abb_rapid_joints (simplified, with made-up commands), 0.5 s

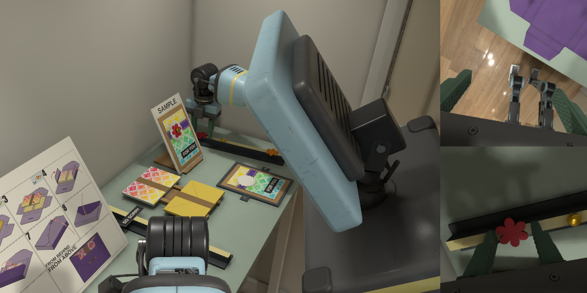R joints 113 64 -76 36 -98 90 74, 507 -708 38, 0 0 -100, -98 22 0, 47. L joints 145 51 -87 126 114 -98 77, 382 202 208, 0 0 -100, 0 -100 0, 110. Torso joints 337. Base. Camera 298 577 795, 9 -84 -53, -99 -15 6
T_ROB_R: MoveAbsJ [112.6,63.5,-75.6,36.1,-97.5,90.1,74.5], v10, fine, tool0;
T_ROB_R: g_MoveTo 46.5;
T_ROB_L: MoveAbsJ [145.2,50.9,-87.4,126.3,114.4,-97.7,77.4], v10, fine, tool0;
T_ROB_L: g_MoveTo 110.0;
Set_torso [336.9];
Set_base [0.0,0.0,0.0];

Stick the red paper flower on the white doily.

T_ROB_R: MoveAbsJ [113.2,67.0,-75.3,42.8,-97.4,91.8,77.6], v60, fine, tool0;
T_ROB_R: g_MoveTo 37.4;
T_ROB_L: MoveAbsJ [145.3,51.0,-87.3,126.4,114.4,-97.7,77.5], v10, fine, tool0;
Set_base [-0.1,0.0,0.0];
